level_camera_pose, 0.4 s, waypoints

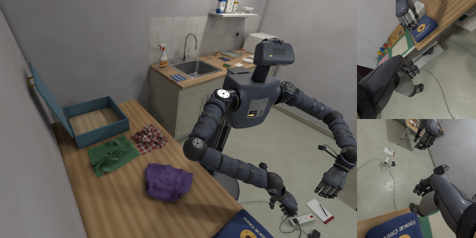R 510 737 348, 4 100 -8, 100 -4 1, 30, tips 15 24 124, 21 69 126, 4 69 126, -12 69 122, -28 72 109. L 773 736 443, 3 100 -8, 76 3 64, 29, tips 15 -25 125, 21 -69 125, 4 -69 126, -12 -69 122, -28 -72 109. Base. Camera 1690, 5 62 78, 100 -9 0
R627684337504600492600496501030t500500500i500500500m500500500r500500500l500500500 L693684361503600492576503564029t500500500i500500500m500500500r500500500l500500500 B500500500

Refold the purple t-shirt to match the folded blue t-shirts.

R628684337504600492600496501030 Lm500499500 B500500352
